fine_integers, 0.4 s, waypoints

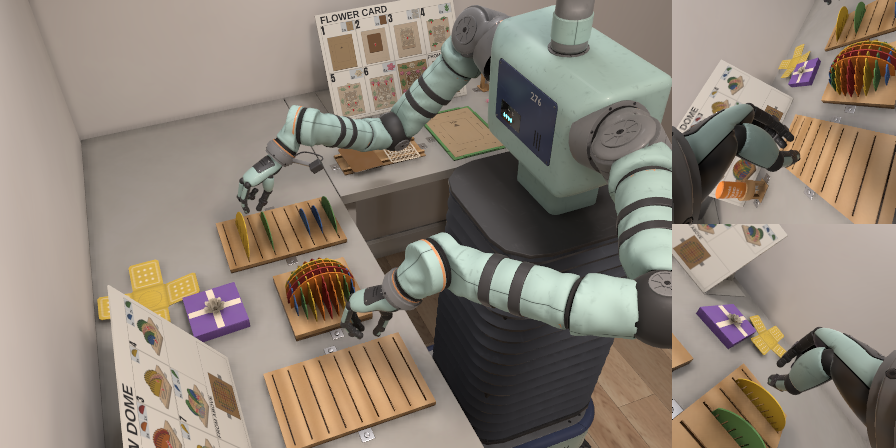R 583 -188 136, 24 5 -97, 95 19 25, 6, tips 12 26 105, 13 53 105, 5 37 63. L 486 227 170, 0 0 -100, -88 48 0, 13, tips 13 -26 104, 18 -52 105, 3 -52 105. Base. Camera 721 828 972, -22 -72 -66, -94 33 -4
58298,-18776,13600,18855,22948,2873,632,1217,2600,10462,1302,5323,10539,500,3660,6258,48589,22659,17020,16089,-26972,-73,1340,1267,-2613,10417,1828,-5191,10518,325,-5235,10485,0,0,0

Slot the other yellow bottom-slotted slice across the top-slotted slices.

60129,-23880,9853,21826,19572,2842,644,1215,2606,10465,1336,5398,10545,496,3659,6267,48593,22699,17007,16093,-26957,-94,1353,1268,-2613,10470,1826,-5163,10457,329,-5160,10482,18,-8,-1
